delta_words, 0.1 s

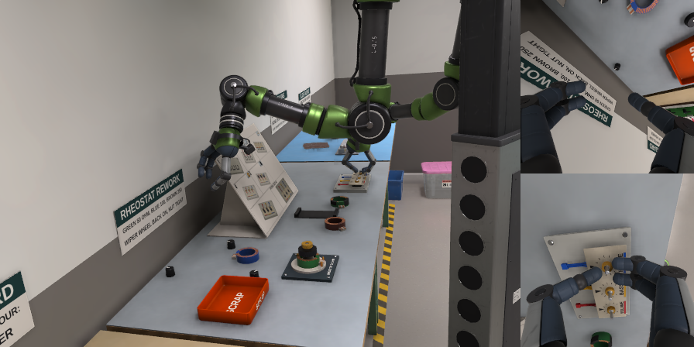R 340 538 1769, 2 100 0, 95 -2 -30, 12, tips 0 -15 129, 12 14 131, -12 14 131. L -163 343 1158, -50 87 1, 38 23 -90, 56, tips 0 37 134, 12 -36 136, -12 -36 136. Base. Camera 572, -2 28 96, 100 9 0

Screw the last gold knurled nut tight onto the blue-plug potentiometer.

R left 2 up 1 ccw 35 open 1t500500500i500500500m500500500 L right 0 tipaway 0 close 1t500499500i500500500m500500500 B500500500
